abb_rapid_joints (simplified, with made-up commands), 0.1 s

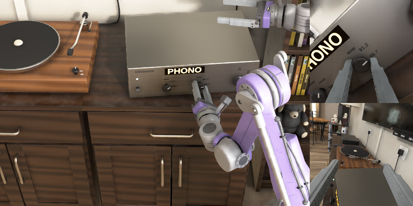R joints 12 -23 94 100 43 72, 466 -117 324, 86 50 -7, 51 -86 9, 80. L joints -12 23 153 103 26 35, 486 -50 48, 79 -61 -7, -53 -62 -58, 31. Torso joints 119. Camera -358 914 1178, 54 -49 -69, -68 -73 -2
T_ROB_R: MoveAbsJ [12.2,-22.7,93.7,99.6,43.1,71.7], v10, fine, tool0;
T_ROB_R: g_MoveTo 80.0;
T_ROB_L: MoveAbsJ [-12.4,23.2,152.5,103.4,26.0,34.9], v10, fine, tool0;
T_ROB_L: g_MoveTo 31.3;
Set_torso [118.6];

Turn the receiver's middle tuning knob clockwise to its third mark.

T_ROB_R: MoveAbsJ [12.2,-22.7,93.6,99.6,43.0,71.6], v10, fine, tool0;
T_ROB_L: MoveAbsJ [-11.8,23.2,152.4,102.5,27.4,21.7], v40, fine, tool0;
T_ROB_L: g_MoveTo 0.0;
